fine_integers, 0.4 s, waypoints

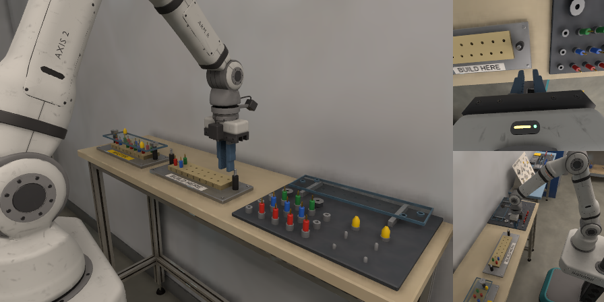R 509 97 100, 0 1 -100, 15 -99 -1, 18. Base. Camera 48 -515 373, 58 76 -29, 80 -61 -1
50856,9708,10016,-31231,-2314,-81,1760,0,0,0

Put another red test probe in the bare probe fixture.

50787,-3158,8900,-31354,-2334,-86,1760,11,0,2
